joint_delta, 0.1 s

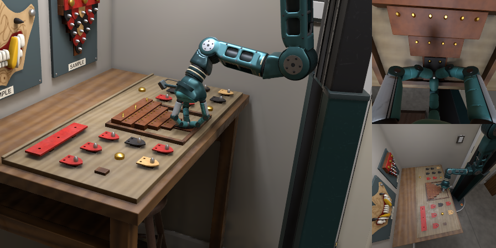R joints 29 -19 113 38 -80 108, 295 -43 22, 0 0 -100, -76 -65 0, 8, tips 0 -12 136, 11 6 136, -10 6 136. Torso joints 811. Base. Camera 329 1295 601, -2 -92 -39, -100 -1 7

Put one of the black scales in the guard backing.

R500501495501502498502t500499500i501500500m499501500 B500500500
